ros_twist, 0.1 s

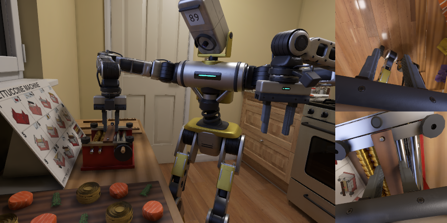R 419 -260 108, 1 1 -100, -60 80 0, 29. L 401 270 198, 0 0 -100, 31 -95 0, 40. Base. Camera 969 240 341, -88 -43 -22, -45 89 5

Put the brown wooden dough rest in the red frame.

right_twist: {linear: {x: 0.000, y: -0.001, z: -0.004}, angular: {x: 0.01, y: 0.06, z: 0.03}}
right_gripper: {position: 0.039}
left_twist: {linear: {x: 0.000, y: 0.000, z: 0.000}, angular: {x: 0.00, y: 0.00, z: 0.00}}
left_gripper: {position: 0.040}
cmd_vel: {linear: {x: 0.000, y: 0.000}, angular: {z: 0.00}}
